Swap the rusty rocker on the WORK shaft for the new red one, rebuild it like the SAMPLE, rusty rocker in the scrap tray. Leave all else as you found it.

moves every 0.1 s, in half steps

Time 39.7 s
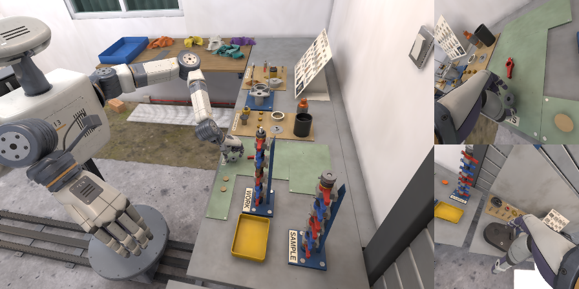C542 R444606315500600500588500452096t515488623i521606624m504606625r487607622l472604602e347579297 L501700450500600500411500455032t515486624i515421625m506457574r490459565l478460559e457618512

L506436500498512501500l501501501
L515428500496520501500r500501501
L522448504494530500500e480472536
L526474505493536502500e478482535
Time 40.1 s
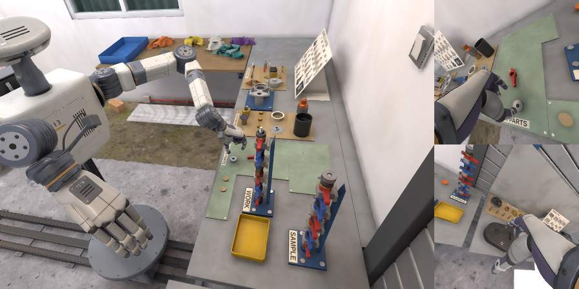C542 R444606315500600500588500452096t515488623i521606624m504606625r487607622l472604602e347579297 L504688451499600497404498471032t515486624i515421625m506457574r490460566l479461559e454613518

L528490506493538502500
L528492504491538502500
L528492504491538502500
L528492504491538502500
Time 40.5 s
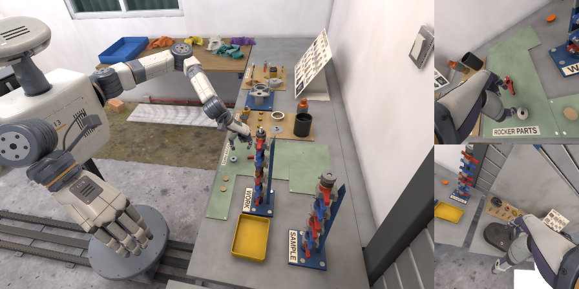C542 R444606315500600500588500452096t515488623i521606624m504606625r487607622l472604602e347579297 L509686451496600492400495498032t515486624i515421625m506457574r490460566l479461559e450612524

L528492504491538502500
L528492506493538502500
L528492506493538502500
L528492504491540502500
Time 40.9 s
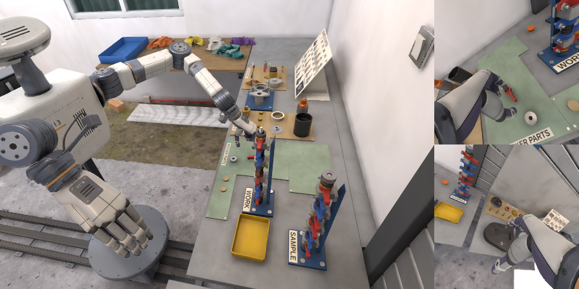C542 R444606315500600500588500452096t515488623i521606624m504606625r487607622l472604602e347579297 L515685452491599489403494525032t515486624i515421625m506457574r490460566l479461559e447611527

L528492504491540502500
L528492504492540500500
L528492504494538500500
L528494504493538502500
